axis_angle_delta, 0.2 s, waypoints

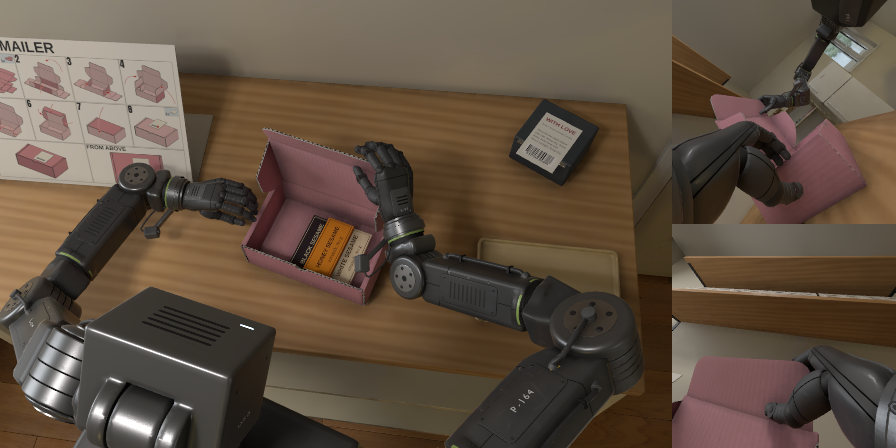R 544 56 252, 52 81 -28, 46 1 89, 23, tips 15 21 105, 18 58 106, 3 56 105, -10 56 102, -23 57 92. L 452 255 67, 18 -74 -65, -15 64 -76, 30, tips 13 -18 105, 17 -60 105, 3 -61 105, -11 -61 102, -23 -63 92. Base. Camera 38 -197 1140, 39 24 -89, 42 -91 -6

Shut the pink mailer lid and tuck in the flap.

right position: -0.3 0.0 -0.5; rotation: 0.03 -1.00 -0.02 11.7; gripper: 0.8; thumb: -0.3 0.3 -0.1; index: 0.0 -0.2 0.0; middle: 0.0 0.0 0.0; little: 0.0 0.0 0.0
left position: 0.0 0.0 -0.7; rotation: 0.75 0.66 0.10 1.1; gripper: 1.6; thumb: 0.0 0.0 0.0; index: 0.1 0.6 -0.1; middle: 0.0 1.2 -0.3; ring: 0.0 0.0 0.0; little: 0.0 0.0 0.0
base: 0.0 0.0 0.0
